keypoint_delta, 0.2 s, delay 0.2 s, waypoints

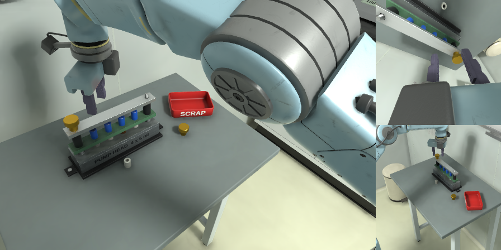R -150 337 425, 0 100 0, -11 0 -99, 41. Camera 527, 6 69 72, 100 -8 0

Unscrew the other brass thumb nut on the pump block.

R454512480516500496484500504
